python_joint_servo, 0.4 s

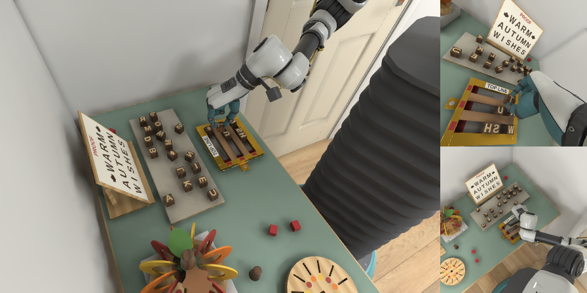R joints -27 32 117 -3 -64 58, 309 -404 75, -1 -1 -100, 81 -58 0, 7, tips 15 31 124, 15 61 125, 7 45 63, -10 43 56, -22 42 51. Torso joints 438. Base. Camera 707 -90 597, -50 -38 -78, -68 73 8
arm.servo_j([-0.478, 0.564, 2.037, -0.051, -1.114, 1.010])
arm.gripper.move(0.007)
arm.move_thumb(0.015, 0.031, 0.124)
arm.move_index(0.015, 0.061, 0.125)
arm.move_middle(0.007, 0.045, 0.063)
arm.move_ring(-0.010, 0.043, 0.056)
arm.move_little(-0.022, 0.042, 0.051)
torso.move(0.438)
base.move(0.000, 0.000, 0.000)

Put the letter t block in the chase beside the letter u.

arm.servo_j([-0.553, 0.538, 2.066, 0.013, -0.947, 0.763])
arm.gripper.move(0.000)
arm.move_thumb(0.016, 0.043, 0.121)
arm.move_index(0.018, 0.050, 0.121)
arm.move_middle(0.007, 0.044, 0.063)
arm.move_little(-0.021, 0.041, 0.052)
